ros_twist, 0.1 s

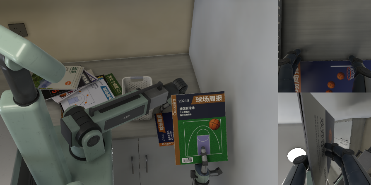R 507 68 261, 0 39 92, 0 92 -39, 0, tips 0 -8 145, 12 7 146, -12 7 146. L 481 488 16, 0 26 -97, 100 -7 -2, 126, tips 0 73 145, 12 -70 147, -12 -71 147. Camera 222 -626 1341, 5 69 -73, 100 -9 -2

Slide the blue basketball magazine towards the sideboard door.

right_twist: {linear: {x: 0.003, y: -0.001, z: -0.002}, angular: {x: 0.00, y: 0.00, z: 0.00}}
right_gripper: {position: 0.000}
right_thumb: {thumb_x: 0.000, thumb_y: 0.000, thumb_z: 0.000}
right_index: {index_x: 0.000, index_y: 0.000, index_z: 0.000}
right_middle: {middle_x: 0.000, middle_y: 0.000, middle_z: 0.000}
left_twist: {linear: {x: 0.017, y: 0.015, z: 0.168}, angular: {x: -0.08, y: -0.08, z: -0.24}}
left_gripper: {position: 0.104}
left_thumb: {thumb_x: 0.000, thumb_y: -0.012, thumb_z: 0.002}
left_index: {index_x: 0.000, index_y: 0.027, index_z: 0.003}
left_middle: {middle_x: 0.000, middle_y: 0.029, middle_z: 0.001}
